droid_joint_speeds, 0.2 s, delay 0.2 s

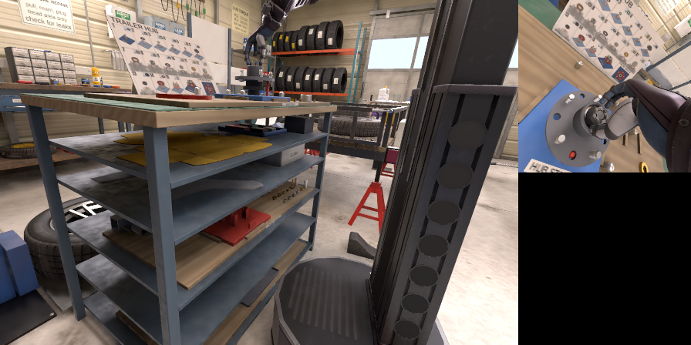R joints 80 49 -114 125 28 -81 114, 439 -169 1001, 0 0 -100, 93 -36 0, 40, tips 13 13 104, 20 65 105, 6 65 105, -8 34 55, -18 32 49. Torso joints 828. Base. Camera 131 707 891, 28 -91 -30, -95 -31 5

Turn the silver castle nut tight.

[0.45, 0.36, -0.51, -0.26, 0.09, 1.88, -1.84, 0.51, 0.000, 0.000, 0.000, 0.000, 0.000, 0.000, 0.000, 0.000, 0.000, 0.000, 0.000, 0.000, -0.002, 0.001, 0.005, 0.002, 0.000, 0.000, 0.00]
